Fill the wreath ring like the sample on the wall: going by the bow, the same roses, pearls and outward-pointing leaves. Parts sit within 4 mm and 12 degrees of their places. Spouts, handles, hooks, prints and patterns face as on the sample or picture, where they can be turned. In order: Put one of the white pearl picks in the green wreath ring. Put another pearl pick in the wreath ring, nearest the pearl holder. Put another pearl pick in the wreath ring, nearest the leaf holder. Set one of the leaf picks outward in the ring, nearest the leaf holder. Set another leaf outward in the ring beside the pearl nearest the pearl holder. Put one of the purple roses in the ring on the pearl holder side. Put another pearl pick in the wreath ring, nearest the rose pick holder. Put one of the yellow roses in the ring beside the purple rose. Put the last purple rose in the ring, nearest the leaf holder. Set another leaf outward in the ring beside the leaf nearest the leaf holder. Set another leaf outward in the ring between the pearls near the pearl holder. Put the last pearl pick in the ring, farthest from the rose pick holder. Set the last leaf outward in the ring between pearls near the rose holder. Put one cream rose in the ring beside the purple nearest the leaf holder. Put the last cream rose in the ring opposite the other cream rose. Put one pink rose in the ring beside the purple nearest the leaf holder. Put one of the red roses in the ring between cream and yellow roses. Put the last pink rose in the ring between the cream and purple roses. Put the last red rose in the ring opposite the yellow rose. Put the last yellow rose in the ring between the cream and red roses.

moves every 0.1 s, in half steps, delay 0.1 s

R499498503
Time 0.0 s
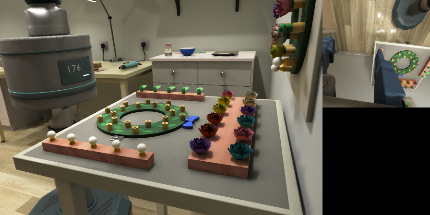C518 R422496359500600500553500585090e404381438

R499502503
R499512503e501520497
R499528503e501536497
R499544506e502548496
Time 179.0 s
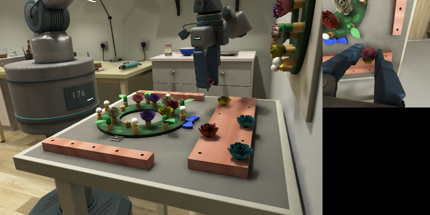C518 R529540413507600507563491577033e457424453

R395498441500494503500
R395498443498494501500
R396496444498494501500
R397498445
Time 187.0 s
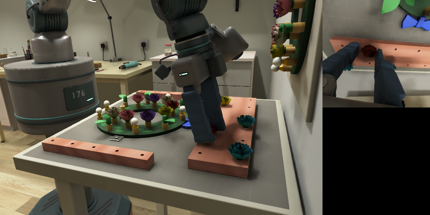C518 R527551361526596496553489584038e453448429

hold
hold
R498496501500500500496
hold
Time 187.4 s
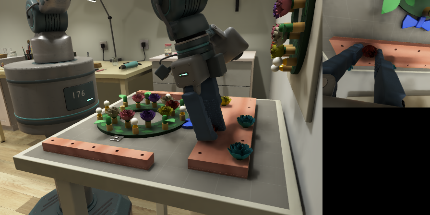C518 R527551361526596496553489584034e453448429

hold
hold
R498484504
R498470504
R493452508498506501500
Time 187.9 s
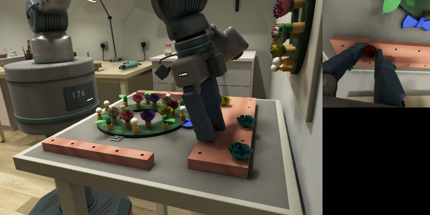C518 R527549361526596496553489584034e452447430

R486446515498514501500
R467454533500532500500
R447470549500552500500
R429484562500568500500
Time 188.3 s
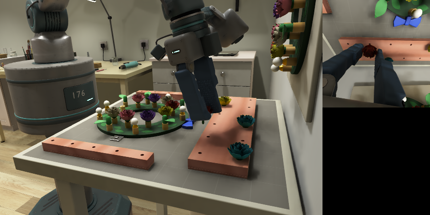C518 R522541365525596491566489574034e448432436

R423492569500576500500
R420498572502578501500
R418498573502580501500
R418498572499580502500
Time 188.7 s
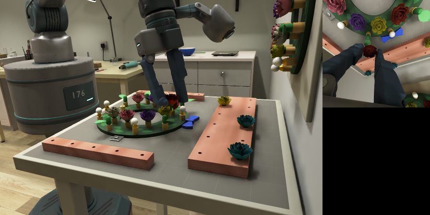C518 R506539379518596480595489529034e443416447

R417498573500580502500
R416498572500580502500
R418498573502578502500
R422500569501574502500
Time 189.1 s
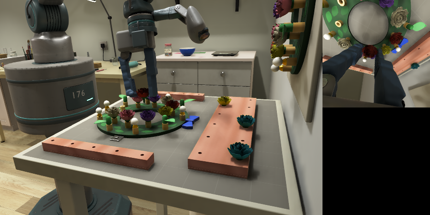C518 R489539393504596474596489473034e439407456

R428504564501570502500
R440512551501558502500
R456518538501542502500
R474518522501524501500
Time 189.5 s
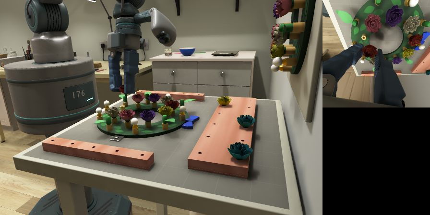C518 R476541405492597475574489434034e437404460

R486512512501512501500
hold
R497500503
hold
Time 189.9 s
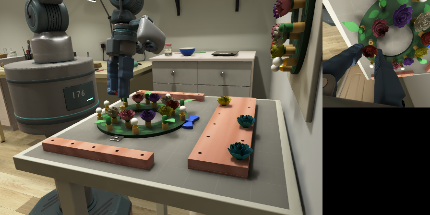C518 R473544407489597477569490428034e438404460

hold
R500506500
R500514500
R499518502
R499516502497500500500
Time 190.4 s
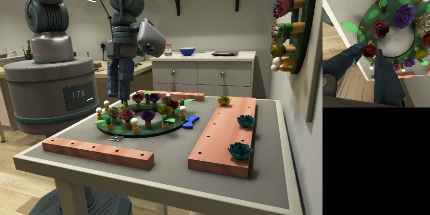C518 R473547407489597477569490428034e439406458

R500514503
R500514503
R499514502
R499514502
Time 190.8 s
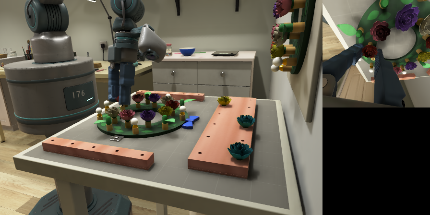C518 R474549407489596476569489428033e441407457

hold
R497506503
hold
hold
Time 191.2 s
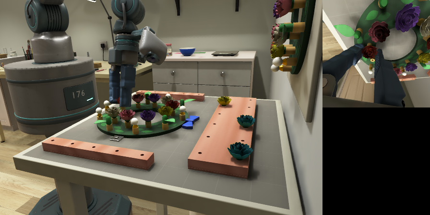C518 R474550407489596475569489428032e441408457

R499498502
hold
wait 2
R499498502500500500511
hold
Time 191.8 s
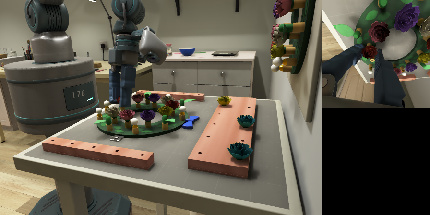C518 R474550407489596476569489428032e442408457

hold
hold
hold
hold
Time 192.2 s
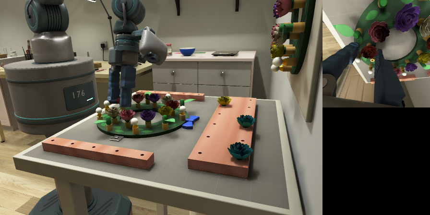C518 R474550407489596476569490428043e441408457

hold
hold
R497498503
hold
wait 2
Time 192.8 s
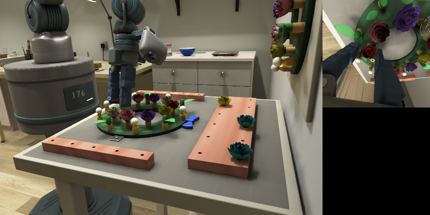C518 R474550407489596476569490428043e441408457

R497488500
R497476500
R499462502
R497458503504500498500
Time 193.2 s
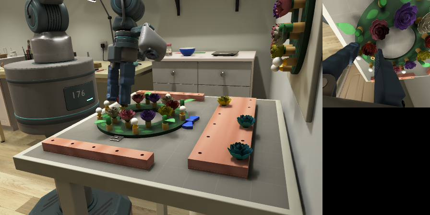C518 R474546407489596476569490428043e439406459

R494470513512498494500
R488488524523498491500
R487500528530498489500
R488500526530500487500
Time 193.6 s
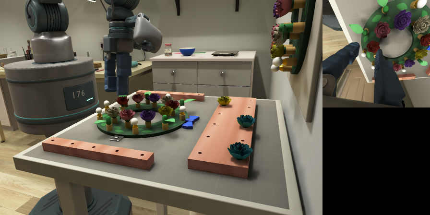C518 R472543411495599489569496428043e434403458

R492500520521500489500
R496500513511500494500
R499504507
R499506501
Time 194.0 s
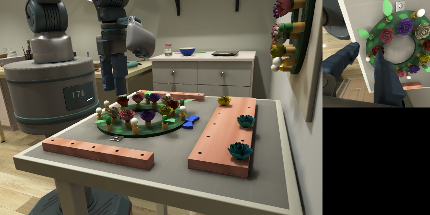C518 R471543413500600500569500428043e432403456

R499508501
R499510501
R497508503
R499510504
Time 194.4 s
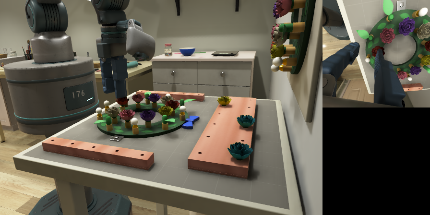C518 R471545413500600500569500428043e433404455

R500512503
R500512503
hold
hold
R500500503
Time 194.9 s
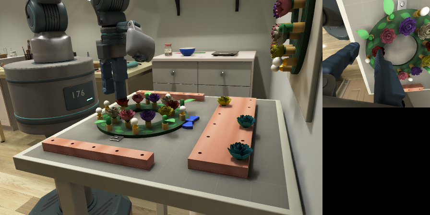C518 R471545413500600499569500428043e433404455

R503492503
R516480501500504500500
R531472496499510499500
R565476489499522499500
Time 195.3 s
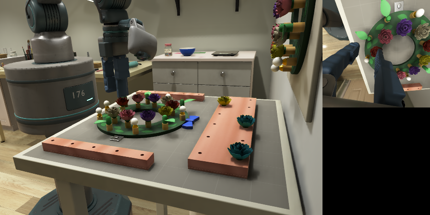C518 R474543413500600499567500426043e433404456

R594488484497532497500
R613496481497536497500
R617498479495538497500
R618498478495540497500
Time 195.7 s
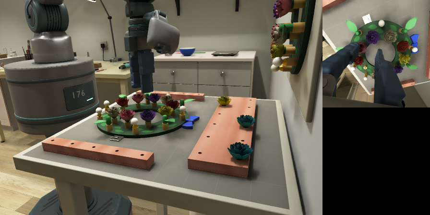C518 R496541408500600497546498411043e444410455

R618498479496540496500
R619498479495540496500
R618498479494538498500
R612500480494536499500
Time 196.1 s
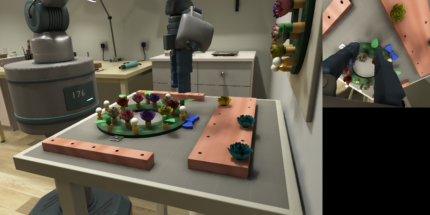C518 R521541404500600494519494402043e456423454

R600502482496534497500
R580506486496528498500
R558510490496520498500
R534510493498510498500
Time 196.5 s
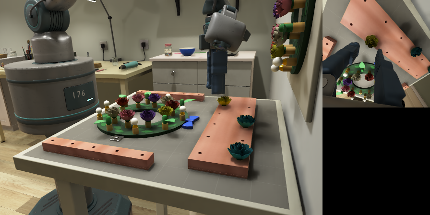C518 R538543401499600492499492400043e466437452

R516506497498504498500
hold
hold
hold
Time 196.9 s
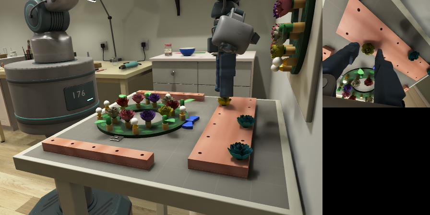C518 R541544400499600491497491400043e468439452

R498498500
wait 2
R498506502
R498514502
R498524502
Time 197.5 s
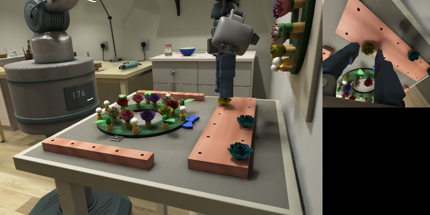C518 R541546400499600491497491400043e468440452

R498524502
R498522502
R498516504
R498510506
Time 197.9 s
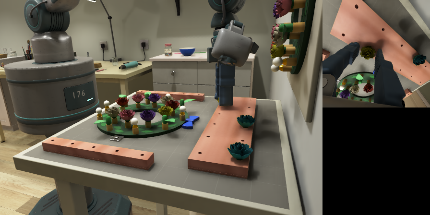C518 R541551400499600491497491400043e469443451

R498504506
hold
hold
R498498502500502500487
hold
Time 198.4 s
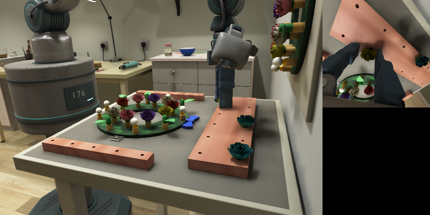C518 R541552401499600491497491400043e469443452

hold
hold
hold
R498496500500500500496
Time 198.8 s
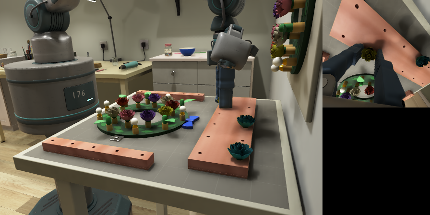C518 R541552401499600491496491400033e469443452

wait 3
R498484502
R496470502500498500500
R490454501500494500500
R478450500500488500500
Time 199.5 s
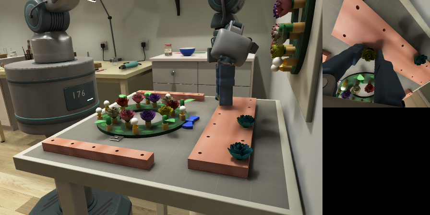C518 R540548401499600491497491400033e468440452

R446456499500472500500
R414470499502454500500
R388484497502442500500
R379492499500436500500
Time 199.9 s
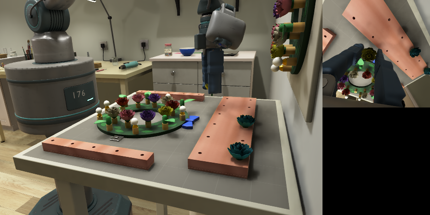C518 R528541401502600492521491403033e458425453

R375496499500432500500
R374496501499432502500
R375498499501432503500
R376500501502432501500
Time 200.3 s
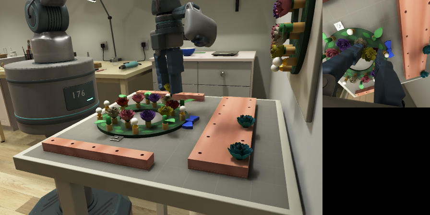C518 R502541400506600493564491424033e443412452

R382502501502434501500
R392504502499440501500
R413510502500452503500
R435516502501464502500
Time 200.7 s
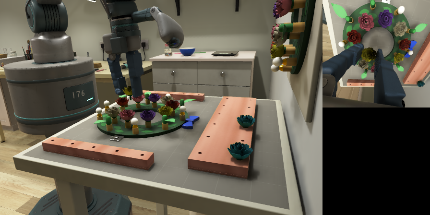C518 R479542400509600496591490459033e432406451

R463516501501478502500
R484512502
R494506502
hold
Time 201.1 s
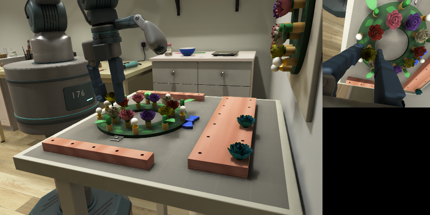C518 R472545400508600498596491472033e430406449

R499496503500498500500
R499496503
hold
R501500502
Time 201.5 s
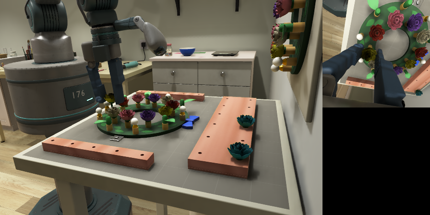C518 R472545400508600498596492473033e430406449

R501506504
R501512504
R501516504
R501516502
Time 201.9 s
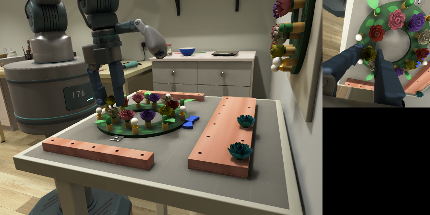C518 R472548400508600498596492472033e431408448

R499514503
R499514503
R499514503
R499514503
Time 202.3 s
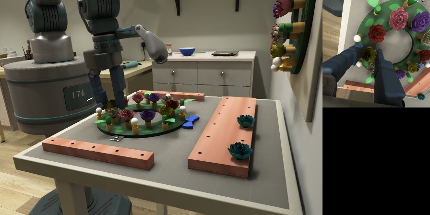C518 R472550400508600497596491472033e432409446

R497512503
hold
R496508506
R494506506500500500496
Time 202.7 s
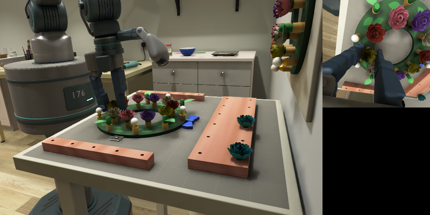C518 R473551400508600497596491472031e433410446

R494506506500500500509
R493506504500500500490
hold
R493504504501500502509
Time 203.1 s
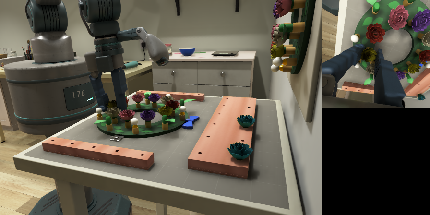C518 R473551400509600497596491472031e433410446

R494504506501500502510
hold
hold
R499498503500500500500
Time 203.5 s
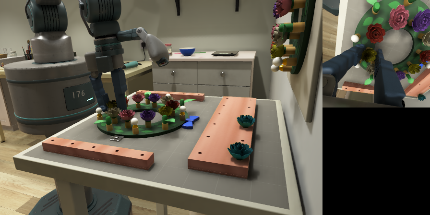C518 R473551400508600497596491472029e433410446

hold
R498498501500500500495
R499498503500500500490
hold
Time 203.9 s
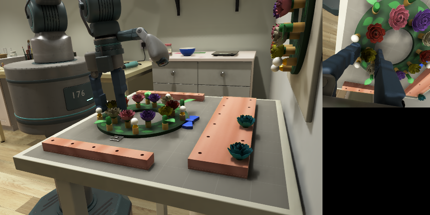C518 R473551399508600497596491472032e433410446

hold
hold
hold
R501498502500500500511
hold
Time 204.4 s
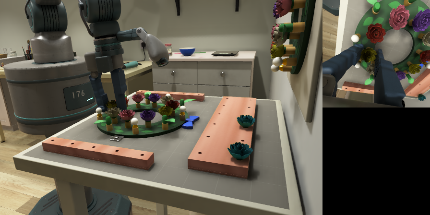C518 R473551400508600497596491472043e433410446

hold
R499496503
hold
hold
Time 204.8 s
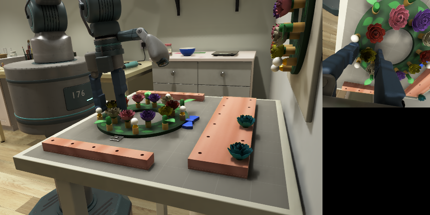C518 R473551400508600497596491472044e433410446

hold
R499486503
R499472504
R499456504
R496454506501500502500
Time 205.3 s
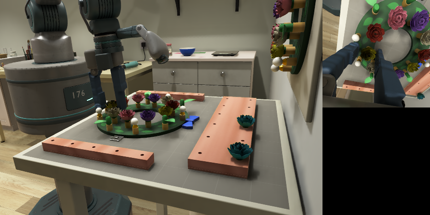C518 R473548400508600497596491472044e431407448

R487466504502500506500
R477486508503500508500
R471496507503500510500
R471500509503500510500
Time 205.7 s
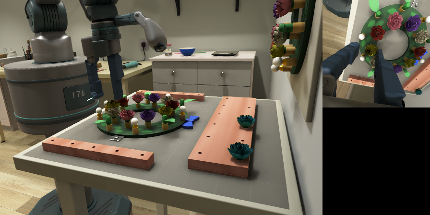C518 R470543401505600498596495472044e429405450

R480500508502500508500
R489500505
R497502503501500502500
R499506502
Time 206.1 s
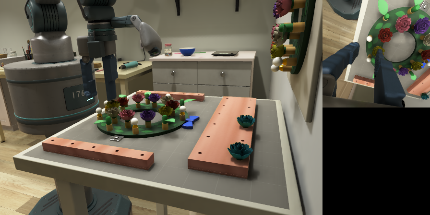C518 R466543401500600500596500472044e429405450

R501510502
R501510502
R501512502
R501516502
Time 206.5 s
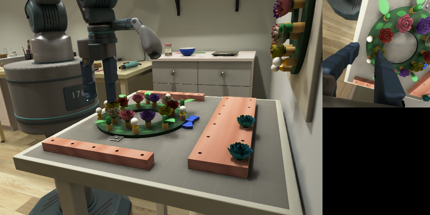C518 R466544402500600500596500472044e430406449

R501514502
R499512502
hold
R500512500
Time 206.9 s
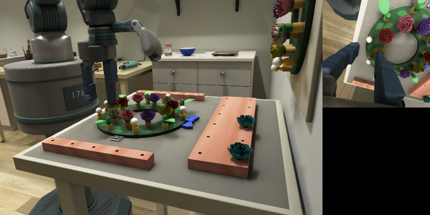C518 R466545402500600500596500472044e430407449

hold
hold
R500504500
R501494502
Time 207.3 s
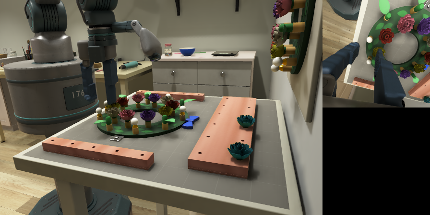C518 R466545402500600501596500472044e430407449

R501484502
R501478498498498501500
R511480480498484501500
R524488460500470500500
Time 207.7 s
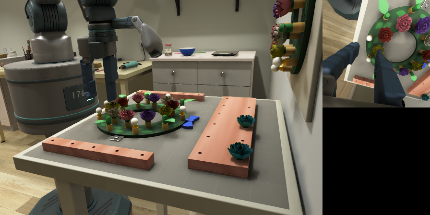C518 R467542400500600500597500476044e430406450

R539496439500456500500
R544500429500446500500
R540502434500450498500
R531502449500462498500
